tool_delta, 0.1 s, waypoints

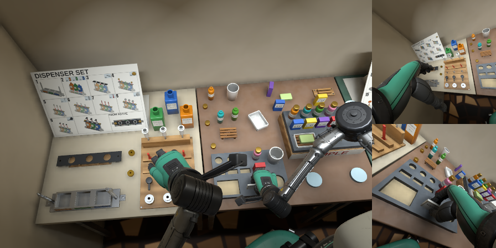R 202 1011 308, 0 100 5, 0 -5 100, 0, tips 14 38 124, 24 53 125, 6 55 125, -10 43 55, -22 42 51. L -52 630 216, -1 100 0, 53 0 -84, 96, tips 15 12 123, 21 -106 124, 4 -106 125, -13 -107 122, -28 -104 102. Base. Camera 1056, -5 87 50, 100 6 0

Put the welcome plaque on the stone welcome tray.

R499499503500502500499t501510496i499495497m500495497r500500500l500500500 L499500500500501500500 B500500501
